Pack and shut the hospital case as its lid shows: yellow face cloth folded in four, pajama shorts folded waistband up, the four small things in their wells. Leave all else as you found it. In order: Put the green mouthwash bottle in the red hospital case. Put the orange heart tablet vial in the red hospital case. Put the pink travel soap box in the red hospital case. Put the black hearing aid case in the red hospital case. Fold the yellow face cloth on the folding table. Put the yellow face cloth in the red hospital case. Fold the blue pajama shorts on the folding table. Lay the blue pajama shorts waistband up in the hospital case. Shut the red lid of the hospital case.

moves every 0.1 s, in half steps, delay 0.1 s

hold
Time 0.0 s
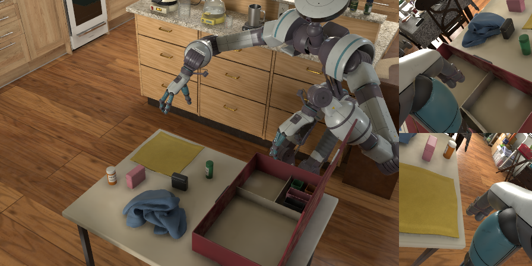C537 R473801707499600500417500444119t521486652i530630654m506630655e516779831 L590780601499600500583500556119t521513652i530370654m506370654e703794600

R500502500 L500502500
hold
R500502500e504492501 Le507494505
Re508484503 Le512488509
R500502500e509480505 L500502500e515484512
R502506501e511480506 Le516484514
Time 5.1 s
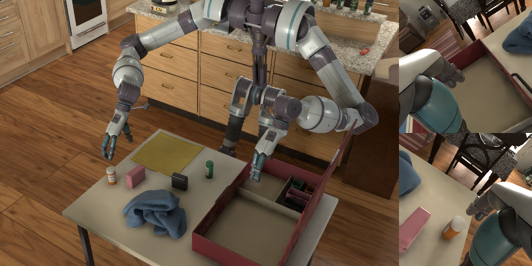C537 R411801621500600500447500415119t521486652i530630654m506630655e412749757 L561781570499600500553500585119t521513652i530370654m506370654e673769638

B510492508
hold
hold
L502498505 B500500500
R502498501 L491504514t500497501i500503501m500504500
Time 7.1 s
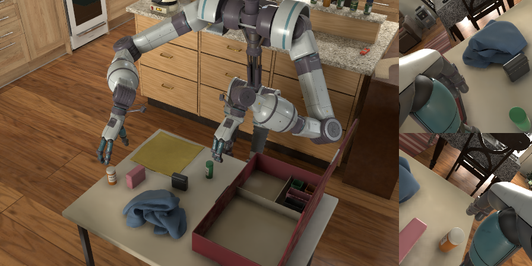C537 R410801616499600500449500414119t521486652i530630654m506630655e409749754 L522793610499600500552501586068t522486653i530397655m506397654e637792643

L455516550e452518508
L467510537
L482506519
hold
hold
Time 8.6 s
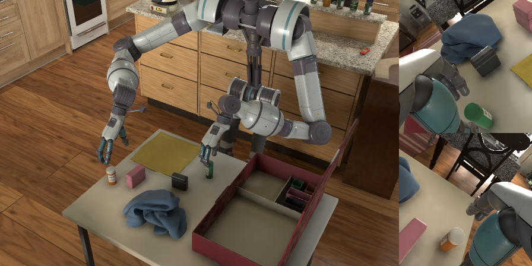C537 R410801616499600500449500414119t521486652i530630654m506630655e409750754 L512813619501600500552499585051t522477653i530406654m506404654e635799652

L499534502i500498500
L500516500m500499500
hold
hold
L500500500
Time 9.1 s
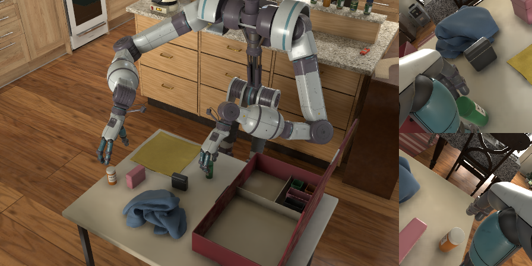C537 R410801616499600500449500414119t521486652i530630654m506630655e409749754 L512819619500600500552500585055t522480653i530404654m506404654e636799653

Lt500498500i500501500m500501500
Lt500495500i500505500m500505500
hold
Lt500496500i500504500m500505500
Lt500497500i500504500m500504500
Lt500497500i500504500m500504500
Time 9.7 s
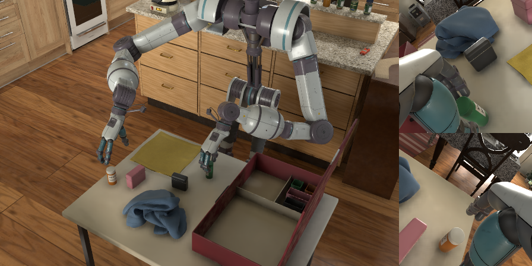C537 R410801616499600500449500414119t521486652i530630654m506630655e409749754 L512819619500600500552500585044t522475653i530410654m506410654e636799653

Lt500497500i500504500m500504500
Lt500497500i500504500m500504500
Lt499497500i500504500m500504500
Lt499496500i500504500m500504500
Lt500496500i500504500m500504500
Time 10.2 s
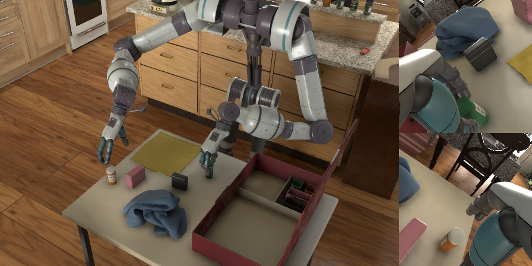C537 R410801616499600500449500414119t521486652i530630654m506630655e409749754 L512819619500600500552500585034t521471653i530416654m506416654e636799653

Lt500496500i500504500m500504500
Lt500500501i500499500m500504500
Lt500501500m500504500
Lt500497500i500502500m499500500
Lt501492498i500505499m500500499
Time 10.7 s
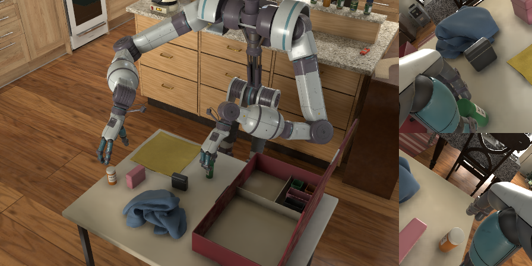C537 R410801616499600500449500414119t521486652i530630654m506630655e409749754 L512819619500600500552500585030t521469654i530417654m506421655e636799653

Lt501491498i500505499
Lt500494498
Lt500494499i500505499m500502499
Lt500493499i500506499m500503499
hold
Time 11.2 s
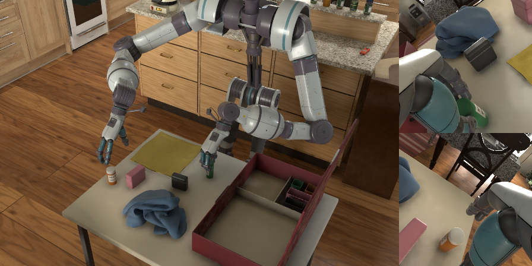C537 R410801616499600500449500414119t521486652i530630654m506630655e409749754 L512819619500600500552500585027t521467653i530419655m506420654e636799653

Lt501492498m500503499
Lt501491498i500506498
Lm500503499
hold
Lt501491498
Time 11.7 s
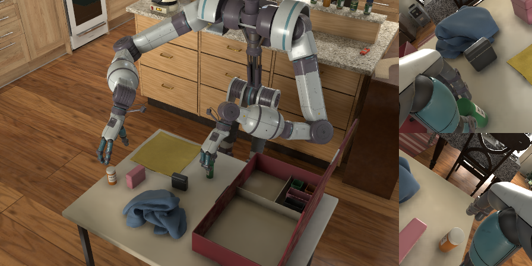C537 R410801616499600500449500414119t521486652i530630654m506630655e409749754 L512819619500600500552500585026t521466653i530419654m506421654e636799653

Li499507498
Lm500504499
Lt501490498
hold
hold
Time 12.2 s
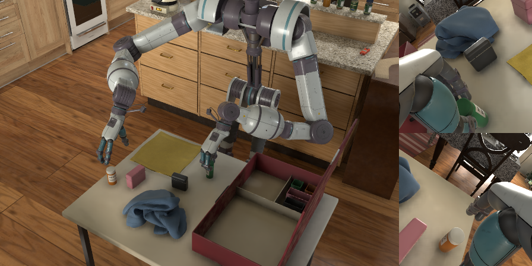C537 R410801616499600500449500414119t521486652i530630654m506630655e409749754 L512819619500600500552500585026t521466653i529419654m506421654e636799653

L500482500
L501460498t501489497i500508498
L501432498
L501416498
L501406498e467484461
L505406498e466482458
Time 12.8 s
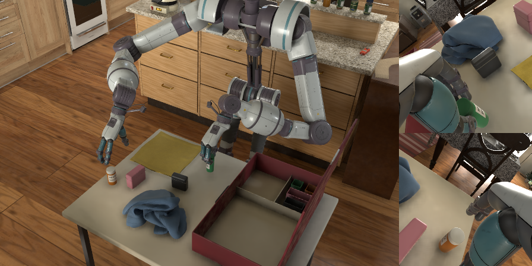C537 R410801616499600500449500414119t521486652i530630654m506630655e409749754 L513805619500600500552500585025t521466653i530420654m506421654e631797647

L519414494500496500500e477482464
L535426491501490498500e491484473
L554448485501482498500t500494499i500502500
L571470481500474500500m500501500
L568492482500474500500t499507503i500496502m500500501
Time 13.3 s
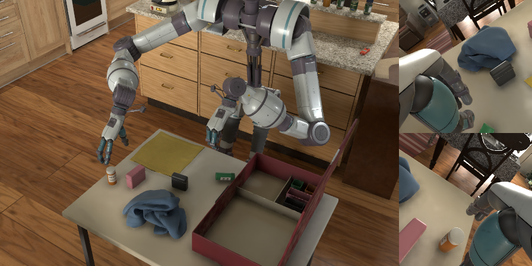C537 R409801616499600500449499414119t521486652i530630654m506630655e409749754 L521786616500600500544500590009t522455650i529427653m506424653e632793643

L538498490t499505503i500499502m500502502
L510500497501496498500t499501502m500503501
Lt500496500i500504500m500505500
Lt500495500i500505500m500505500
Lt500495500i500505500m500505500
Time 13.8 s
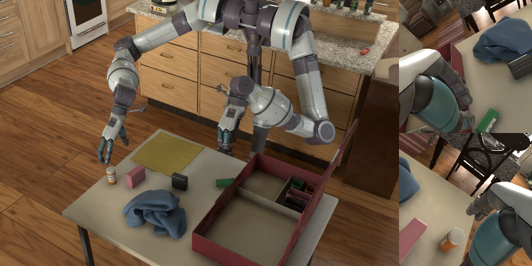C537 R410801616500600500449500414119t521486652i530630654m506630655e409749754 L528786615500600500536500593009t521457653i529428655m506429654e635793644

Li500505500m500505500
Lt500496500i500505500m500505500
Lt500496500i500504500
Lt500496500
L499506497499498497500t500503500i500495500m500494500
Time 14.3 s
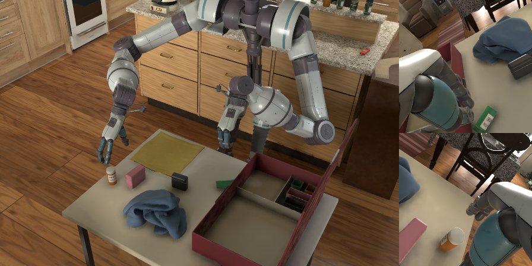C537 R410801616499600500449500414119t521486652i530630654m506630655e409749754 L528786615500600500536500593000t521451653i529434655m506435655e634793643

L495518492496496492500t500508500i500491500m500490500
L490532486495494483500t500511500i500488500m500488500
L484546479494492476500t500511500i500488500m500488500
L484548479494490476500t500511500i500489500m500489500
L486540484493492483500t500511500i500489500m500489500
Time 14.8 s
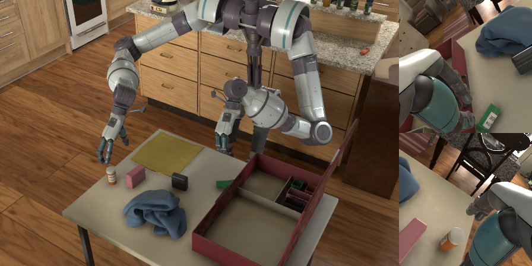C537 R410801616499600500449500414119t521486652i530630654m506630655e409749754 L526793611513599497531499595022t521463653i529420655m506420654e628793641

L490526488496494488500t500511500i500489500m500489500e489480471
L490522492497496490500t500511500i500489500m500489500e500452441
L491522488496496488500t500509500m500492500e509412403
L492530487497496486500t500505500e506390389
L492532482497494486500e491380390
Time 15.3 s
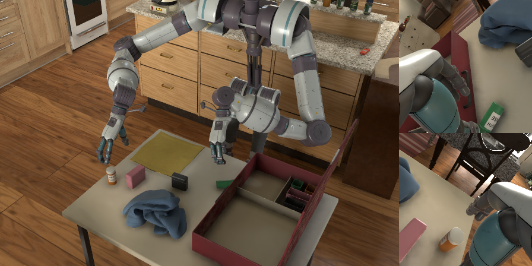C537 R410801616499600500449500414119t521486652i530630654m506630655e409749754 L524800608525597493526500597054t521479653i530405655m506404655e627778624

L491538484497492484500e474392408
L491534484497492484500e461406426
L490530486497494486500e456424446
L493522489498494489500e464446464
L496512494e481474482
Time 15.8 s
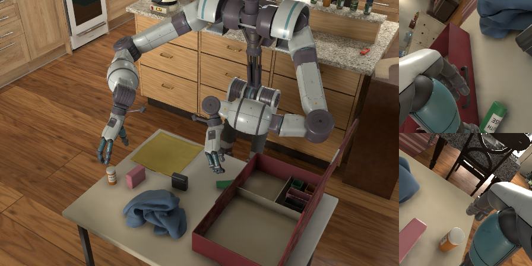C537 R410801616499600500449500414119t521486652i530630654m506630655e409749754 L522809604539592491520501598055t521480653i530404655m506404655e618756607

hold
hold
hold
L500500500
hold
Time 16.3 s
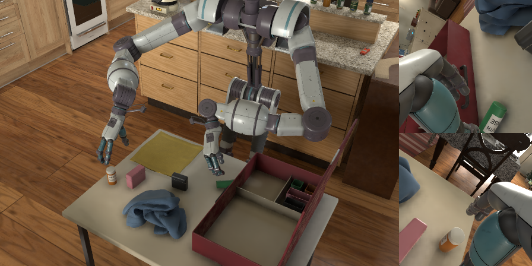C537 R410801616499600500449500414119t521486652i530630654m506630655e409749754 L522810604540591492519500598055t521480653i530404655m506404655e617755606

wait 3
L502504501
L502510501
L502512501
L503512499
L503512499
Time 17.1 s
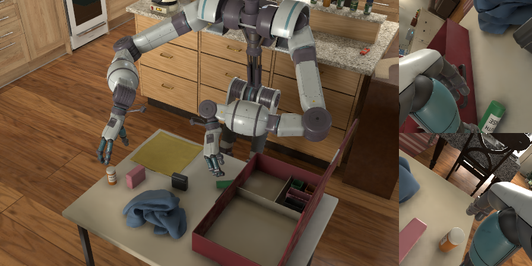C537 R410801616499600500449500414119t521486652i530630654m506630655e409749754 L522811604540591492519500598055t521480653i530404655m506404655e618756606

L503512499
L502512501
L502512501
L502512501
L503510499
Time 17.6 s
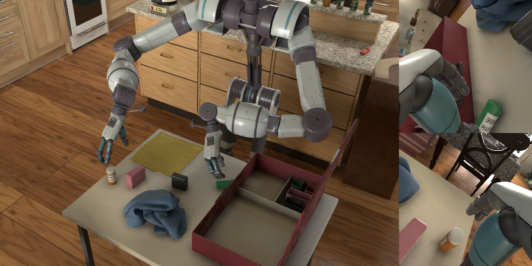C537 R410801616499600500449500414119t521486652i530630654m506630655e409749754 L523815604540591492519500598055t521480653i530404655m506404655e619757607

L503512499
L503512499
L502512501
L503512499
L504512499
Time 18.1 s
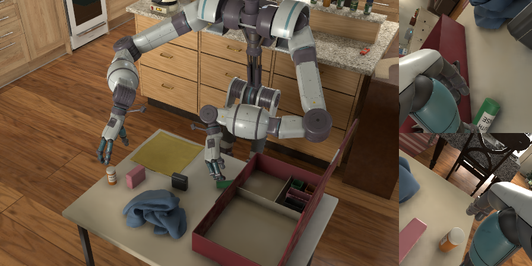C537 R410801616499600500449500414119t521486652i530630654m506630655e409749754 L524817603540591492519500598055t521480653i530404655m506404655e619758608

L504512499
L502512501
L502512501e501498498
L502512501
L503512499
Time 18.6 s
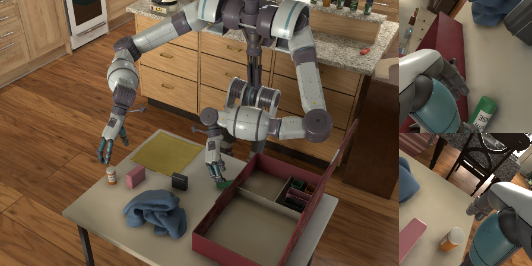C537 R410801616499600500449500414119t521486652i530630654m506630655e409749754 L524821603540591492519500598055t521480653i530404655m506404655e620759608

L503512499
L503512499
L503510499
L503512499
L503512499
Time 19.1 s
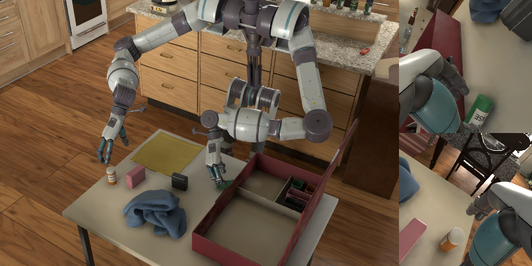C537 R410801616499600500449500414119t521486652i530630654m506630655e409749754 L525824603540591492519500598055t521480653i530404655m506404655e621760609

L502512501
L502510501
L502512501
L503512499
L503512499
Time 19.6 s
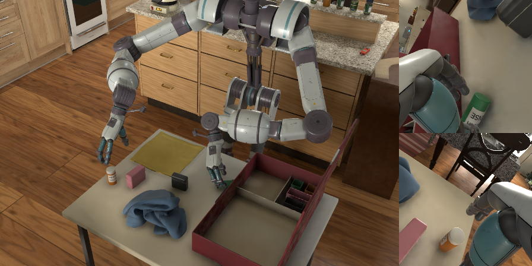C537 R410801616499600500449500414119t521486652i530630654m506630655e409749754 L525827603540591492519500598055t521480653i530404655m506404655e621761610

L503512499
L502514501
L502512501
L503512499
L503512499
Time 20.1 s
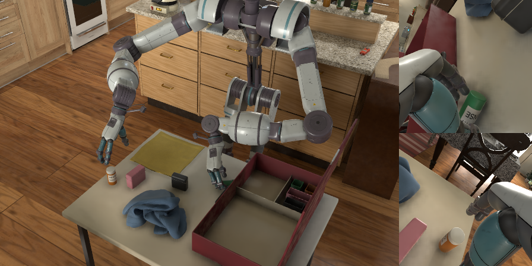C537 R410801616499600500449500414119t521486652i530630654m506630655e409749754 L526830603540591492519500598055t521480653i530404655m506404655e622762610

L503512499
L502510501
L502506501
hold
hold
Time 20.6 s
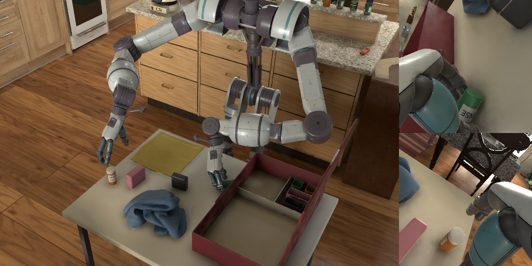C537 R410801616499600500449500414119t521486652i530630654m506630655e409749754 L526832603540591492519500598055t521480653i530404655m506404655e622763611

Lt500497500i500502500m500502500
Lt500493500i500506500m500505500
Lm500505500
Lt500495500i500506500m500505500
Lt500496500i500506500m500505500
Lt500496500i500506500m500505500
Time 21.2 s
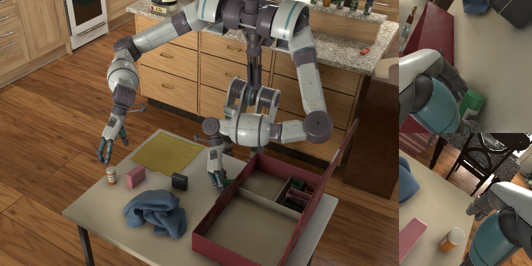C537 R410801616499600500449500414119t521486652i530630654m506630655e409749754 L527832603540591492519500598040t521472653i529413655m506411655e622763611

Lt500496500i500506500m500505500
Lt500501500i500501500m500505500
Lt500501500m500505500
Lm500505500
Lm500505500
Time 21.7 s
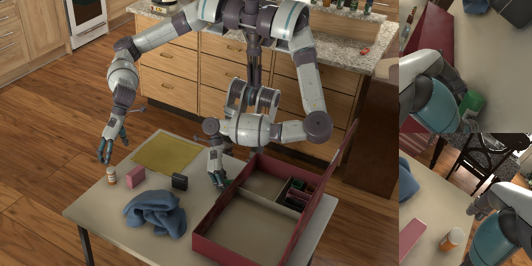C537 R410801616499600500449500414119t521486652i530630654m506630655e409749754 L527832603540591492519500598035t521472654i530415655m506419655e622763611

Lm500505500
Lm500505500
Lm500505500
Lt501494499i500504499m500501499
Lt501487497i500508498m500501498
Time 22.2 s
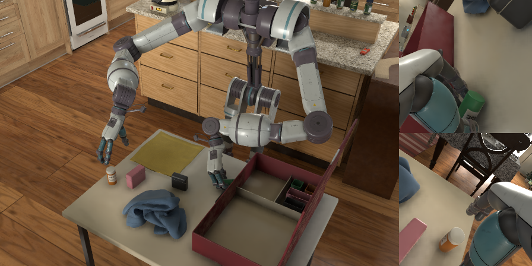C537 R410801616499600500449500414119t521486652i530630654m506630655e409749754 L527832603540591492519500598032t521472654i530416655m506424655e622763611

Lt501481496i500511497m500503498
Lt501482496m500505498
Li500511497
Lm501506498
hold
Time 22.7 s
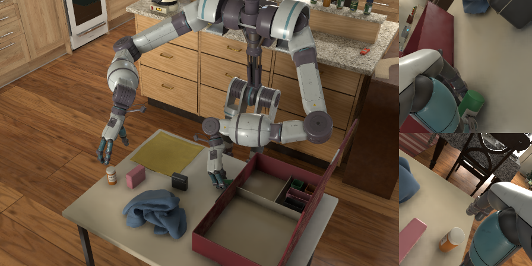C537 R410801616499600500449500414119t521486652i530630654m506630655e409749754 L527832603540591492519500598028t521469653i530418654m506424654e622763611

hold
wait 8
L494494506
L488488515e487496495
L481488529
L475494540t503483496i499510498
